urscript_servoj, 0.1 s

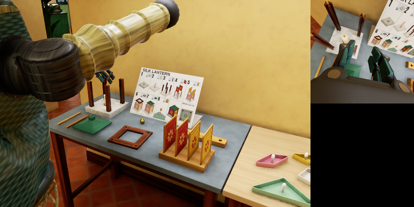R joints 103 26 62 104 58 73 107, 835 -56 261, 57 -20 -80, -33 -94 0, 49. Torso joints 775. Base. Camera -474 -565 718, 90 16 -41, 17 -98 0
servoj([1.8043, 0.4567, 1.0817, 1.8126, 1.0143, 1.2672, 1.8661])
rq_move(145)
set_torso([0.775])
set_base([0.000, 0.000, 0.0000])

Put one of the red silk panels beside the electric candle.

servoj([1.8206, 0.5391, 1.0600, 1.9006, 0.9993, 1.2618, 1.8726])
set_base([0.000, 0.000, 0.0003])
